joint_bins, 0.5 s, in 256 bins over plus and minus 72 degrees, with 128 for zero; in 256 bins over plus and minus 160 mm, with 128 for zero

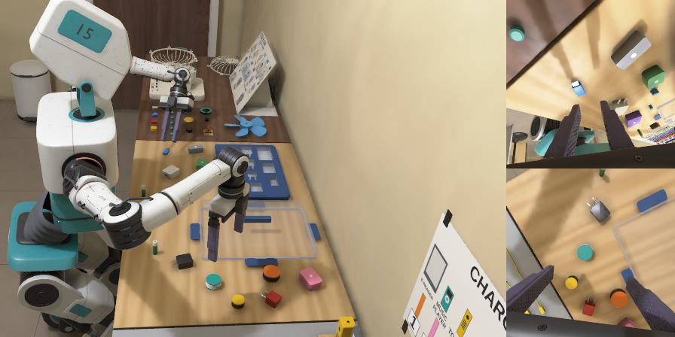R joints 143 70 -127 103 -71 100 -106, 399 -400 162, 0 0 -100, 71 71 0, 128. L joints 114 73 -124 89 -42 91 57, 368 331 64, -29 -61 -74, 77 -61 19, 36. Torso joints 210. Base. Camera 70 -1399 1091, 30 78 -55, 95 -29 10

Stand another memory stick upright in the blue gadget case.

128 128 128 128 128 128 128 255 116 126 132 121 129 130 143 71 129 128 128 128
